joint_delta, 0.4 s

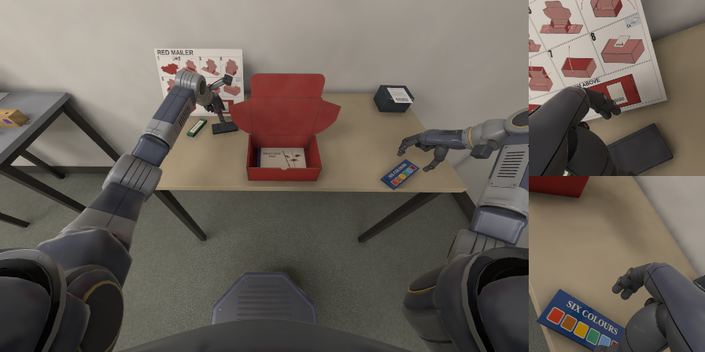R joints 64 58 -33 63 64 -97 -58, 497 -492 846, 0 0 -100, 82 57 0, 69, tips 15 5 124, 23 89 126, 6 89 126, -10 40 66, -21 39 60. L joints 15 69 -46 43 36 -61 34, 749 170 832, 5 -23 -97, -97 -23 0, 82, tips 15 2 125, 23 -94 126, 6 -97 126, -10 -40 66, -21 -39 60. Torso joints 468. Base. Head 0 55. Camera 106 -1 1318, 57 0 -82, 0 -100 0

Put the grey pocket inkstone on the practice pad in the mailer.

R500500500500500500500499t500500500i500501499m500501500r500500499l500500499 L499483498494489519506493t500497500i500501499m500503500r500499500l500500500 B500500500
